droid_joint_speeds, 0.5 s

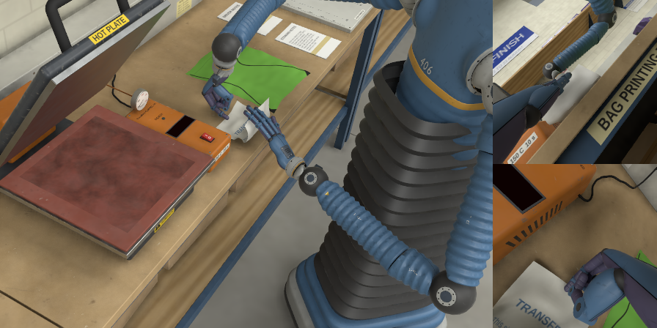R joints 49 59 -63 117 -116 91 -81, 554 -278 873, -38 39 -84, 59 -60 -54, 0, tips 22 47 90, 15 42 142, 7 34 81, -9 31 71. L joints 15 28 -60 115 -24 -4 43, 486 -161 833, 49 -68 -54, -17 53 -83, 31, tips 62 -120 84, 27 -160 111, 4 -172 118, -18 -163 112. Torso joints 457. Camera 1073 1242 2157, -27 -68 -68, -95 28 11

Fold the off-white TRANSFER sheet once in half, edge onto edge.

[0.00, 0.00, 0.00, 0.00, 0.00, 0.00, 0.00, 1.00, 0.000, 0.000, 0.000, 0.001, -0.002, 0.000, 0.000, 0.000, 0.000, 0.000, 0.000, 0.000, 0.19, 0.07, -0.18, 0.04, 0.13, -0.20, 0.05, 0.74, 0.000, 0.000, 0.000, 0.000, 0.000, 0.000, 0.000, 0.000, 0.000, 0.000, 0.000, 0.000, 0.000]
